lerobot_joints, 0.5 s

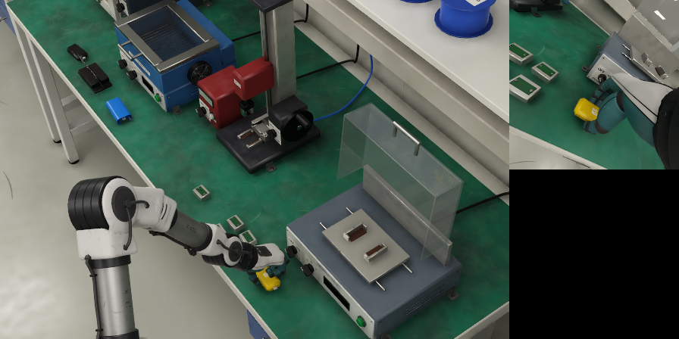R joints 22 42 -38 123 11 -6 34, 559 -576 17, 0 0 -100, -2 -100 0, 38, tips 15 19 125, 24 72 126, 7 72 126, -10 40 66. Camera -471 16 1701, 59 -33 -74, -56 -83 -7
{"j1.pos": 22.3, "j2.pos": 42.2, "j3.pos": -37.6, "j4.pos": 123.0, "j5.pos": 11.0, "j6.pos": -6.4, "j7.pos": 34.1, "grip.pos": 40, "thumb_x.pos": 15.3, "thumb_y.pos": 18.7, "thumb_z.pos": 124.8, "index_x.pos": 23.9, "index_y.pos": 72.0, "index_z.pos": 125.6, "middle_x.pos": 6.6, "middle_y.pos": 72.0, "middle_z.pos": 125.8, "ring_x.pos": -10.1, "ring_y.pos": 40.3, "ring_z.pos": 65.5}

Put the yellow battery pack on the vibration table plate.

{"j1.pos": 19.5, "j2.pos": 37.9, "j3.pos": -41.4, "j4.pos": 122.9, "j5.pos": 10.3, "j6.pos": -1.9, "j7.pos": 32.7, "grip.pos": 22, "thumb_x.pos": 16.3, "thumb_y.pos": 38.7, "thumb_z.pos": 120.4, "index_x.pos": 22.4, "index_y.pos": 62.1, "index_z.pos": 123.5, "middle_x.pos": 6.0, "middle_y.pos": 62.0, "middle_z.pos": 122.4, "ring_x.pos": -10.1, "ring_y.pos": 40.3, "ring_z.pos": 60.8}
